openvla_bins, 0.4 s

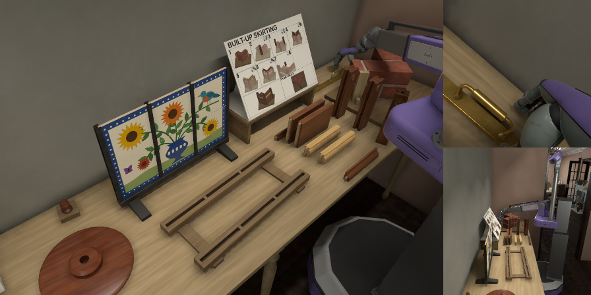R 623 -413 1732, -4 76 64, -72 -47 51, 58, tips 15 11 122, 21 84 123, 4 84 123, -12 85 120, -27 86 105. Base. Camera 904, 0 -74 -68

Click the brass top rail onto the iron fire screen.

128 140 139 128 128 128 160 128 128 128 128 128 128 128 128 128 128 128 128 128 128 128 128 128 128
